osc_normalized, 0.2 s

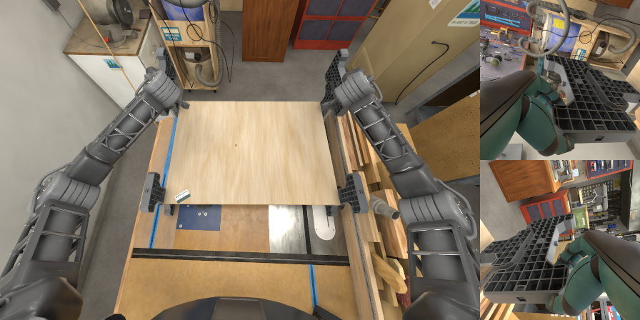R 699 -415 1224, 12 -67 -74, 99 3 14, 44, tips 14 17 124, 24 75 125, 7 77 125, -10 41 57. L 677 345 1226, 9 67 -74, -99 -2 -13, 44, tips 15 -18 124, 24 -76 125, 6 -78 125, -10 -41 57. Base. Camera 216 2 1729, 36 1 -93, 3 -100 0

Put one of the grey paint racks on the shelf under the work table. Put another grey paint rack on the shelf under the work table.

[-0.002, 0.000, 0.179, 0.000, 0.000, 0.000, 0.39, 0.000, 0.000, 0.000, 0.000, 0.000, 0.000, 0.000, 0.000, 0.000, 0.000, 0.000, 0.000, 0.002, 0.001, 0.178, 0.000, 0.000, 0.000, 0.40, 0.000, 0.000, 0.000, 0.000, 0.000, 0.000, 0.000, 0.000, 0.000, 0.000, 0.000, 0.000, 0.000, 0.000, 0.000]
